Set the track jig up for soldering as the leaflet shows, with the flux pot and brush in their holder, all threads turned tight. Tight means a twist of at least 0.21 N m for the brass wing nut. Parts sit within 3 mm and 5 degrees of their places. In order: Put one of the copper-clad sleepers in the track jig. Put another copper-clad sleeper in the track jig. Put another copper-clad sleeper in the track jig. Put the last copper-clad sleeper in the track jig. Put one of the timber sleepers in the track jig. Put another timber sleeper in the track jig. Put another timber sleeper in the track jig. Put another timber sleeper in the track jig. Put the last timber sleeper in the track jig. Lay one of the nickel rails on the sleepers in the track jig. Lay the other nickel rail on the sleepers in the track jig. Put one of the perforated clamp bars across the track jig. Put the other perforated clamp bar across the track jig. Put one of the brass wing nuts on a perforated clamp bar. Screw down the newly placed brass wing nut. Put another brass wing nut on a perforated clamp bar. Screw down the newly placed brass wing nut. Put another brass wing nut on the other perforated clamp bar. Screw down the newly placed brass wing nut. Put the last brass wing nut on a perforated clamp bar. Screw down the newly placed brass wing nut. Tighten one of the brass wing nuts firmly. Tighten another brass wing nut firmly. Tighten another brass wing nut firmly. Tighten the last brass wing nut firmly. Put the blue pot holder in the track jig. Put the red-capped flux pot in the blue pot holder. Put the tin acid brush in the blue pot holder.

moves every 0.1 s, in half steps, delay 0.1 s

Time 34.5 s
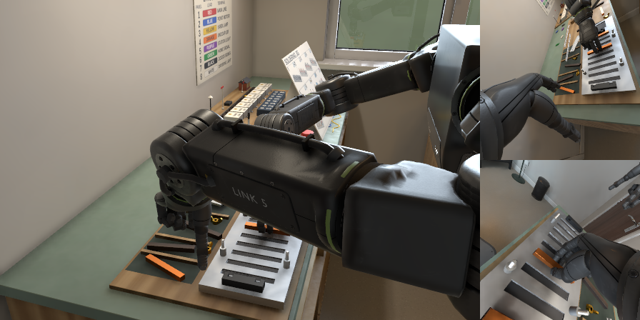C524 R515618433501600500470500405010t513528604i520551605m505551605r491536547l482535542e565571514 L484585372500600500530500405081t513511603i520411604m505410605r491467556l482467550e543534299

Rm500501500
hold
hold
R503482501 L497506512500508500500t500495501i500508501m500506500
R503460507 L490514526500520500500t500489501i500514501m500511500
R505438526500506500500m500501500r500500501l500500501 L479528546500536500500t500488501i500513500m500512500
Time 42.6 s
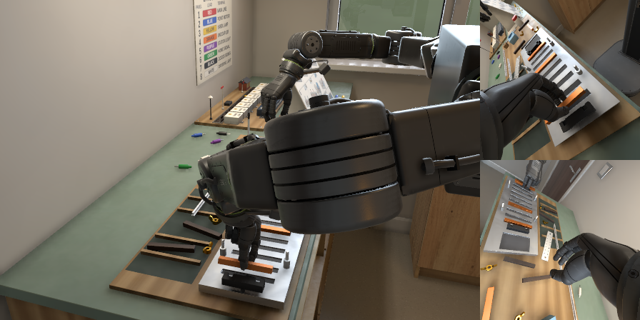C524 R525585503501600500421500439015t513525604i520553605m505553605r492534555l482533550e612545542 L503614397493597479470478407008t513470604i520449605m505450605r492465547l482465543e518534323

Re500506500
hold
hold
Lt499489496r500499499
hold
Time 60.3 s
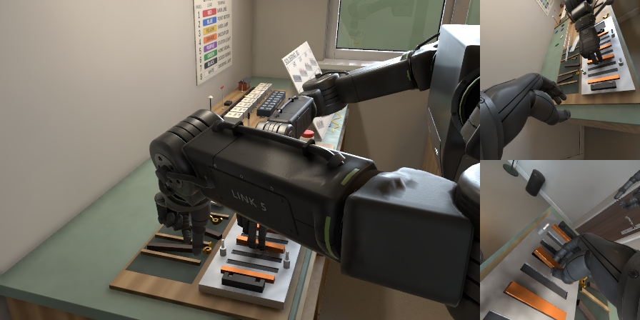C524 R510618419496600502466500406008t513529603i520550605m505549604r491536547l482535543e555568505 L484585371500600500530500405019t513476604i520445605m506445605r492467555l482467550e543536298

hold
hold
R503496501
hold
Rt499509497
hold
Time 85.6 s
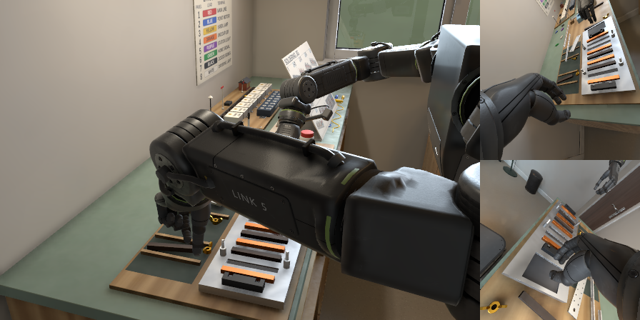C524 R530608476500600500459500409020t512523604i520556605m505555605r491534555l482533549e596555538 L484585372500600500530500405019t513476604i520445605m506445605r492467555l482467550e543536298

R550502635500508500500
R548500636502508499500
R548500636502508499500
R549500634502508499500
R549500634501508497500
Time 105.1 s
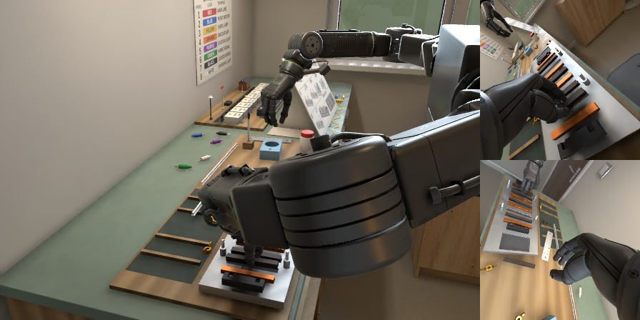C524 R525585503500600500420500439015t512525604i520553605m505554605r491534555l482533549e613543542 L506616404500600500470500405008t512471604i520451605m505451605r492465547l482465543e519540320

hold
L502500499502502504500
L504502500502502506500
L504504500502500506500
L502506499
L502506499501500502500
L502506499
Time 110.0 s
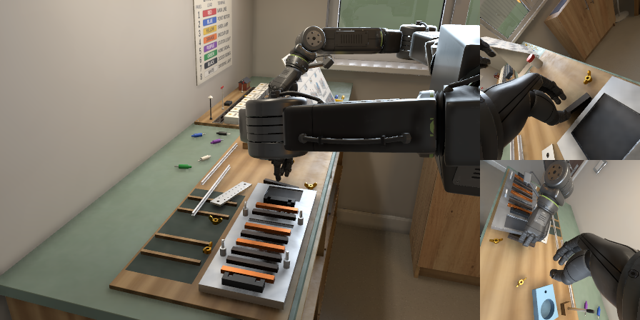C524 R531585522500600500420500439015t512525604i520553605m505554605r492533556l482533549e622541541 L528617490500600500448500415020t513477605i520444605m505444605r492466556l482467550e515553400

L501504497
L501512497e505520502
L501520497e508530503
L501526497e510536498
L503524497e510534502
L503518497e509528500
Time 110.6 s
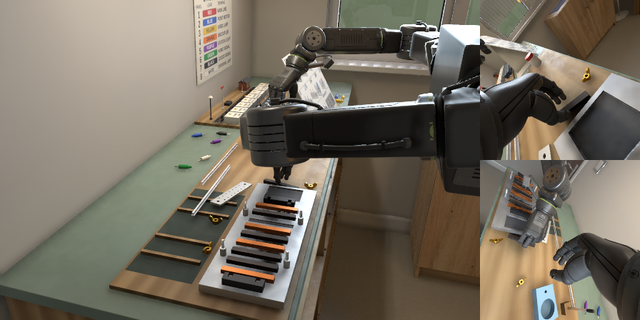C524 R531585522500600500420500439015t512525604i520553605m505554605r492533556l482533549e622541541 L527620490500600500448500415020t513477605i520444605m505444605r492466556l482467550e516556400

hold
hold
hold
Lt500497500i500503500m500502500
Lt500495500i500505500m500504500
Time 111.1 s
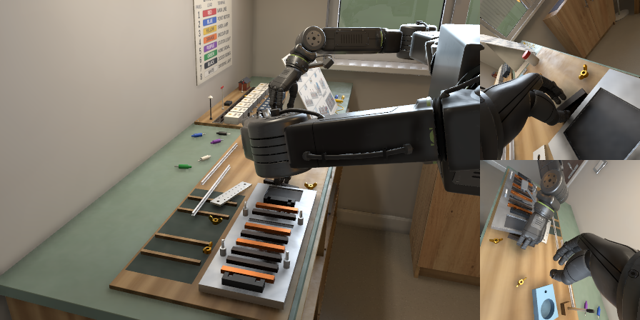C524 R531585522500600500420500439015t512525604i520553605m505554605r492533556l482533549e622541541 L528622490500600500448500415020t513477605i520444605m505444605r492466556l482467550e517560399

Lt500495500i500505500m500504500
Lt500495500i500505500m500505500
Lt500496500m500504500
Lt500496498i500502499m500501499
Lt501491497i499504498m500502498r500500498l500500498
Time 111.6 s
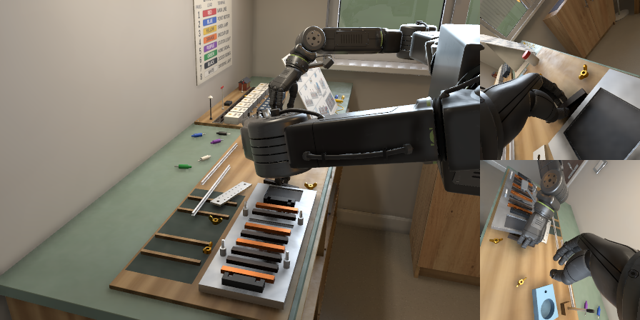C524 R531585522500600500420500439015t512525604i520553605m505554605r492533556l482533549e622541541 L528622490500600500448500415010t513472605i520450606m505450605r492466556l482467550e517560399

Lt501488496i499505498m500504498l501500498
Lr500500497
Li499506498m500505498l501500498
Li499507498r500500498
Lr500500498l500500498
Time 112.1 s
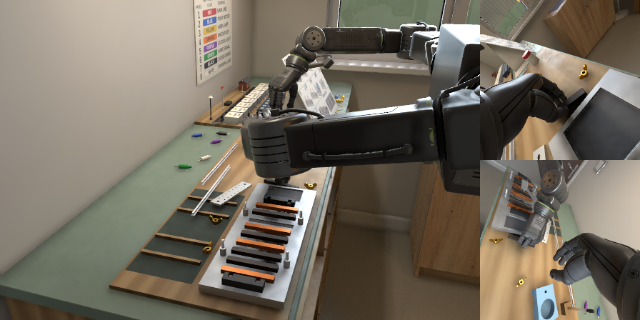C524 R531585522500600500420500439015t512525604i520553605m505554605r492533556l482533549e622541541 L528622490500600500448500415008t513470604i520450605m505449605r492466553l483467548e517560399

Lr500500498l500500498
hold
Li499506498r500500498l500500498
L501492497
L501480497
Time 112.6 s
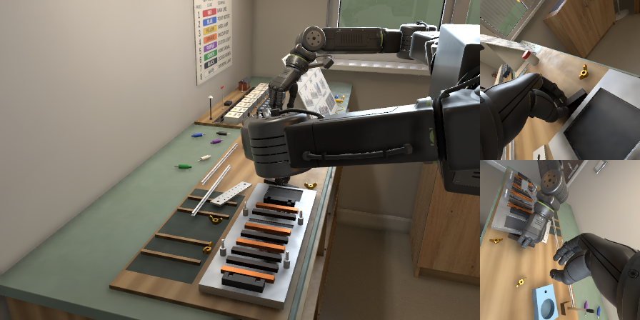C524 R531585522500600500420500439015t512525604i520553605m505554605r492533556l482533549e622541541 L528622490500600500448500415008t513470604i520451605m505450605r492466550l482467545e517560399

L501460493r500499498l500499499e493496490
L501438487e489498481
L495426469500496500500e479492461
L489422444500492500500
L483434416500488500500
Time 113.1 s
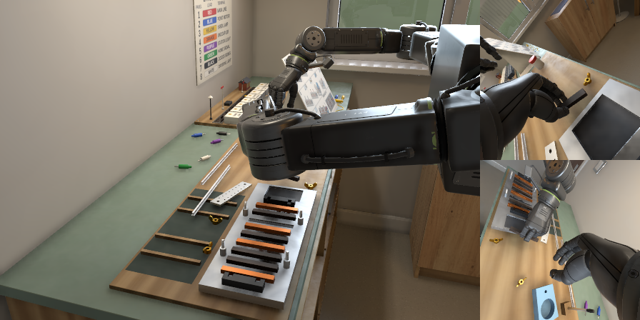C524 R531585522500600500420500439015t512525604i520553605m505554605r492533556l482533549e622541541 L527612487500600500449500414008t513470604i520450605m505450605r492465548l482466543e514558396

L478452394500486500500r499499499l500499499
L477470381500484500500
L477482377499484498500
L477490375499484498500e485482376
L477494375499484498500e495484378
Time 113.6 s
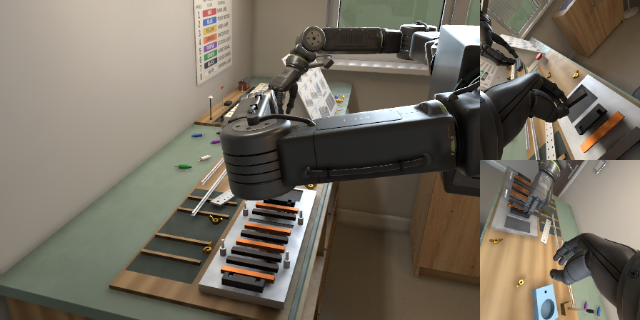C524 R531585522500600500420500439015t512525604i520553605m505554605r492533556l482533549e622541541 L522604466499600501458501409008t513470604i520451605m505450605r491464547l482465543e507554374

L478508379497484499500
L479528385497484499500
L483550405497486499500
L488562433
L494560461
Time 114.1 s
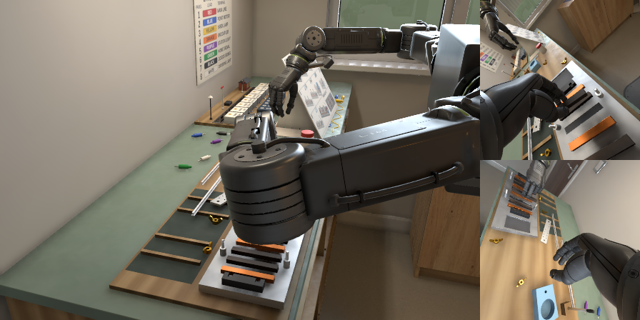C524 R531585522500600500420500439015t512525604i520553605m505554605r492533556l482533549e622541541 L518608443499600500468500405008t513470604i520451605m505450605r491464547l482465543e508553350

L498548481
L500532491
hold
hold
hold
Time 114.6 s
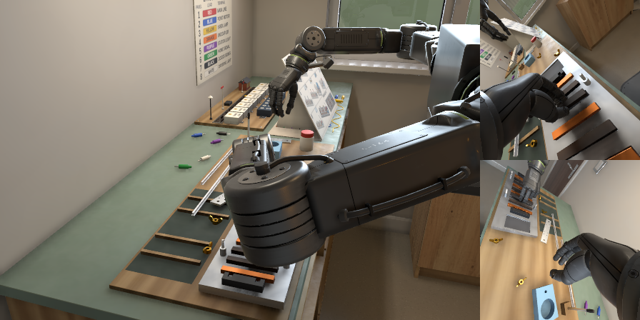C524 R531585522500600500420500439015t512525604i520553605m505554605r492533556l482533549e622541541 L517616440500600500469500405008t513470604i520451605m505450605r491464547l482465543e510557346

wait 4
Lt502490497r500499500
hold
L501500497500496500500
L502502499498492496500
L502504499498492496500
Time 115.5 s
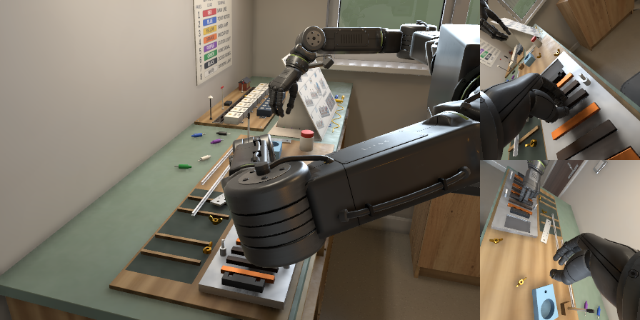C524 R531585522500600500420500439015t512525604i520553605m505554605r492533556l482533549e622541541 L517616440500600500470500405008t513471604i520450605m505450605r491464547l482465543e510557346

L502504499
L502504499
L501506497
L501506497
hold
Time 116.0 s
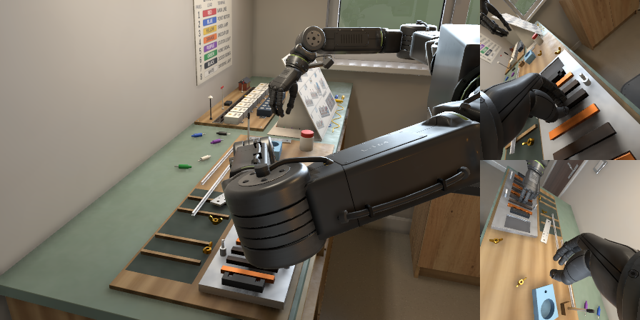C524 R531585522500600500420500439015t512525604i520553605m505554605r492533556l482533549e622541541 L517618440502600499473499404008t513471604i520450605m505450605r491464547l482465543e510558346

L501502497
hold
hold
Lt501494498i499504499m500502499
Lt500499500i500501500m500501500
Lt500501500i500499500m500499500
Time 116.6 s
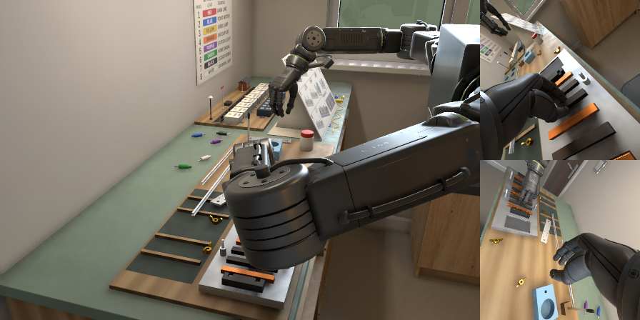C524 R531585522500600500420500439015t512525604i520553605m505554605r492533556l482533549e622541541 L517618440502600499473499404008t513471604i520450605m505450605r491464547l482465543e510558346

Lt500501500i500498500m500498500
Lt500502500i500497500m500497500
Lm500498500
Li500498500
hold
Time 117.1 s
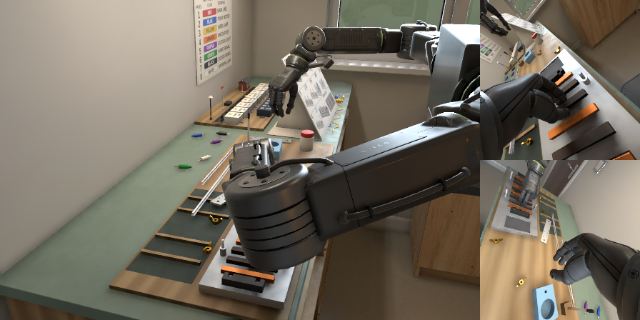C524 R531585522500600500420500439015t512525604i520553605m505554605r492533556l482533549e622541541 L517618440502600499473499404013t513473604i520448605m505447604r491464547l482465543e510558346

L502500499m500499500
Li500499500
Lm500498500
Lt501501499
Lm500498501
hold
Lt500500501i500501500
Rt500497501i500505501m500498498 Lt500499501m500498501
Rt500487502i498516502m499488489
Rt500475501i496527501m499485475
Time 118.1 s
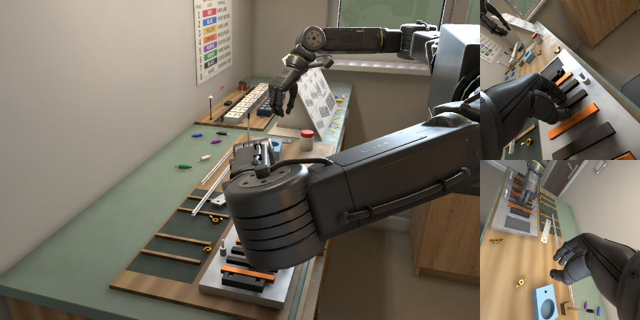C524 R531585522500600500420500439016t512525604i520554605m505553605r492533556l482533549e622541541 L517618440502600499473499404015t513475604i520447605m505447604r491464547l482465543e510558346

Rt500470499i496527499m500487466 Lm500497501
Rt500476497i495520496m501494473
Ri496510497 Lt499500499
Rm501499495
Rm500500496
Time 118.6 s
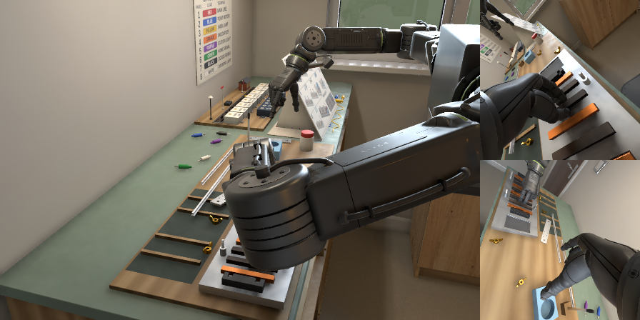C524 R531585522500600500420500439058t512491604i514588604m505536567r492533556l482533549e622541541 L517618440502600499473499404014t513474604i520448605m505447604r491464547l482465543e510558346

R499500498t500502501i499498501m500501497l501499501 L501498497
R489504490500506500500t500508501i499492501 L501482497
R478512479500512500500t501510498i500489497 L499462494500498500500
R458522464498524501500t500511494i500488492 L490440476500494500500i500499500m500500501r500500501l500500501e498460470
R441530449498534501500i501488487 L479426452500488500500t500501501m500502500r500502503l500501503
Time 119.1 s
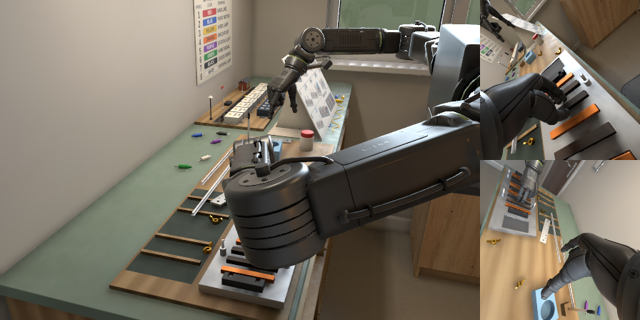C524 R530586521500600500419500442051t512495604i512581604m505537563r492533556l482533550e621542542 L517616440501600499473499404015t513474604i520448605m505445605r491464547l482465543e510557346

R430536439498540501500i501490490e433514501 L466424426500482500500r500502506l501502505
R422540431499544503500i501490495e422522497 L457430405500478500500r500501503l500501503
R418542431499546503500t500496490i501490499e412522492 L451438392500476500500r500500502
R417544429499548503500t499501488i501488500 L449444387500474500500r500500502l500500501
R417542429499548503500t500509491i500494500 L446446386500472500500
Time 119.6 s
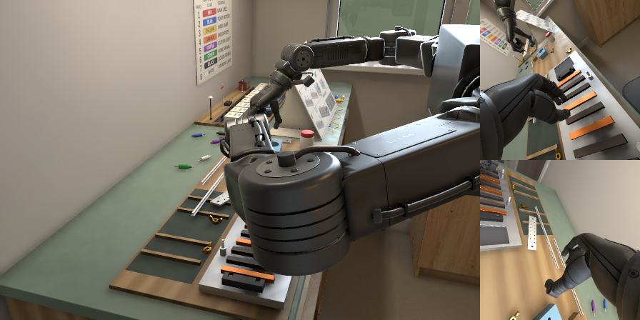C524 R515594510501600498406500466032t513505599i514563592m505537563r492533556l482533550e608546541 L510601426501600500485500401016t513475605i520447605m505447605r491465552l481467547e514548330

R415542430499548503500t501511495i501495500 L446448386500472500500l501500501
R416544432499548503500t501510498i500497500 L446448386498472501500r500500502l501500501
R416546432498548501500t501510499 L448448385498474501500l500500501
R416550432498548501500t501509500 L448448385498472501500l500500501
R419556433498548501500t500503499i500498499 L447450383500472500500l500500501
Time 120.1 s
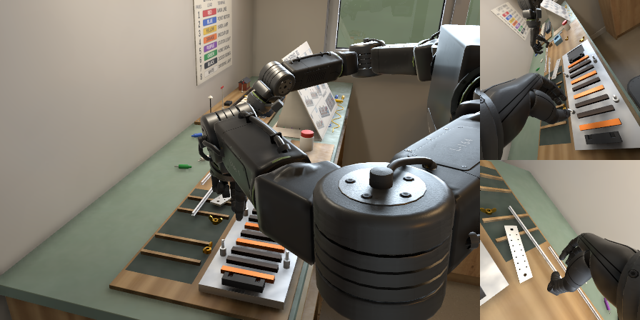C524 R498603496500600497400500499014t514518591i515554592m505537563r492533556l482533550e587553536 L499591402501600500505500400016t513475605i520447605m505447605r491466555l482467548e527543311

R432562444499540503500t500499499i501495498m500500498r500501498l500500499 L446452384500472500500
R451564458501530502500t500500499i500499500m500500499r500501500l500501500 L446458386500472500500
R472554475501518502500t501503500m500500501l500501500 L455474400498476501500
R488542488501510502500t501504500m500500501l500500501 L462494418498480501500l501500501
Rt500501500i500499500l500499500 L476512445
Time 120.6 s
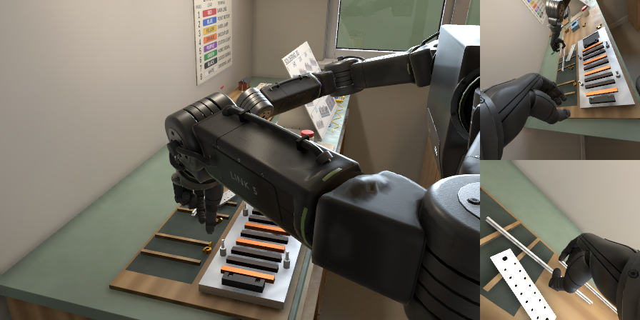C524 R485614486500600496403501524009t514522590i515551591m505537561r492534555l482533550e571562524 L488582381501600501523500403016t513475605i520447605m505447605r491466555l482467549e540540300

R500512500t500502500i500501500 L487520471498492501500
L497516488
Rt500501500i500501500
L502502499
hold
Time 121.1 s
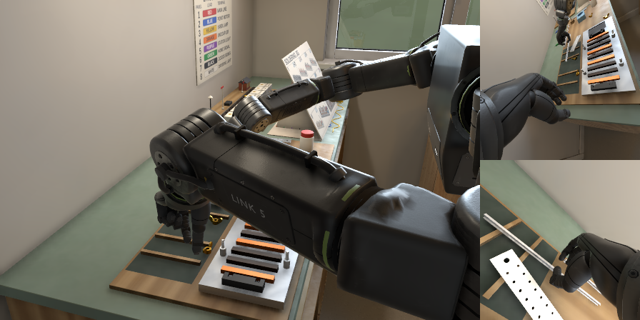C524 R484619485499600496404500526006t515526590i515553592m505537562r492534556l482532550e570564523 L484585372500600500530500405016t513475605i520447605m505447605r491466555l482467550e543540298

hold
hold
hold
R503498503 L502498504
R504498505
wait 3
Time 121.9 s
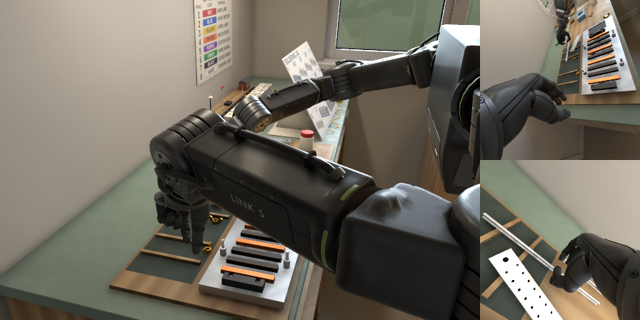C524 R484618485499600496404500526006t515526590i515553592m505537562r492534556l482532550e570564523 L484585372500600500530499405016t513475605i520447605m505447605r491466555l482467550e543540299

R503506501
R504514498
R504522498
R504528498e495506493
R504526498
R503518501
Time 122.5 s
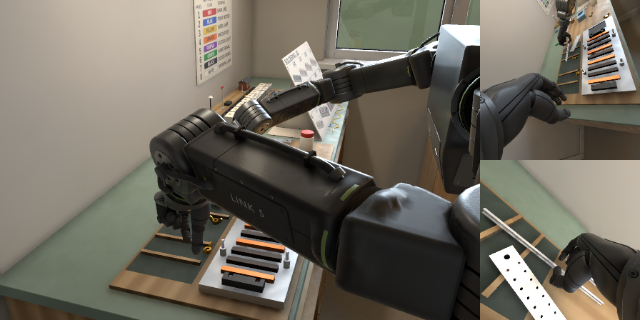C524 R484622485499600496404500527006t515526590i515553592m505537562r492534556l482532550e570565522 L484585372500600500530500405016t513475605i520447605m505447605r491466555l482467550e543540299

R503508501
hold
hold
Rt500502500i500497500
Rt500504500i500495500
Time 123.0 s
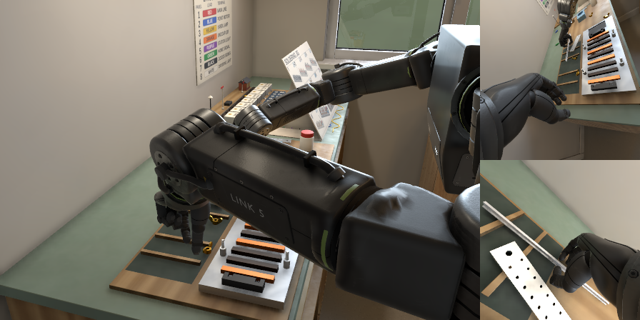C524 R484624485499600496404500526006t515526590i515553592m505537562r492534556l482532550e570566522 L484585372500600500530500405016t513475605i520447605m505447605r491466555l482467550e543540299

hold
Rt500503500i501495500
Rt500502500i501495500
Rt500503500i501495500
Rt500503500i500496499
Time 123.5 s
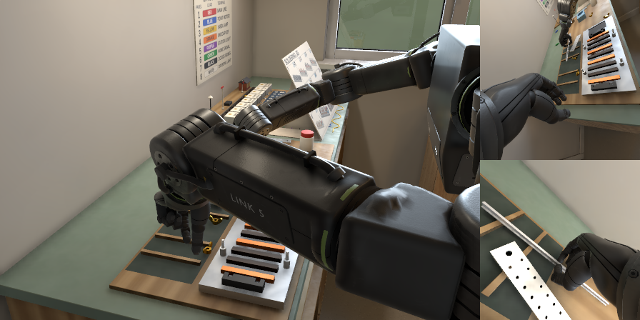C524 R484624485499600496404500526000t515530590i516546592m505537562r492534556l482532550e570566522 L484585372500600500530500405016t513475605i520447605m505447605r491466555l482467550e543540299

Rt500499500i500499499
Rt501503498i501495497m500500499r500500499l500501499
Rt501509495i502491494m500500497r500500497l501500498
Rt501512493i502489493l501500498
Rm500500497l501500498
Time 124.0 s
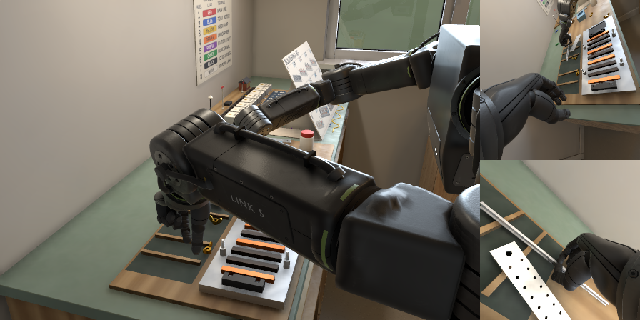C524 R484624485499600496404500526000t515532590i516543591m505537560r492534554l482533549e570566522 L484585372500600500530500405016t513475605i520447605m505447605r491466555l482467550e543540299

Rt501512494i502489493m500500497r500500498l501500498
Rr500500498
Rm500500497r500500498l500500498
Ri502488492r500500498l500500498
hold
R503494501m500500498r500500498l500501498
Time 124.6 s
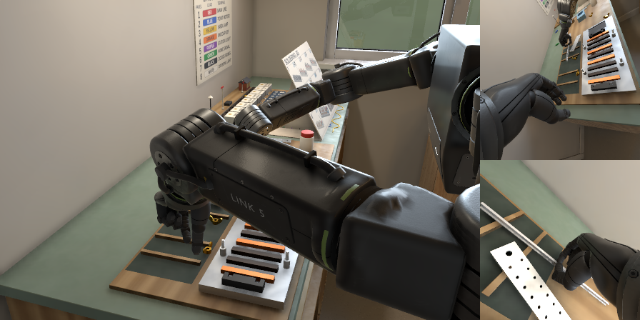C524 R484624485499600496404500526000t515533590i516543592m505537556r492534551l483533546e570566522 L484585372500600500530500405016t513475605i520447605m505447605r491466555l482467550e543540299

R503482501
R504462494
R509440481t502511493m500501499r500501498l500501499
R520432455502502499500
R529438426
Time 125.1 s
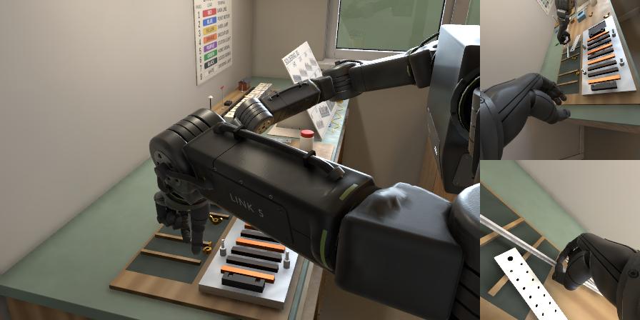C524 R485619484499600496404500526000t514533590i516543592m505537554r492534548l482534544e570564523 L484585372500600500530499405016t513475605i520447605m505447605r491466555l482467550e543540299

R540452402e464482478
R545466387502502499500e451466471 L503500501
R549478381r499501499l500501500e441450464
R551484380502502499500e431440451
R551486380504502498500e426432439
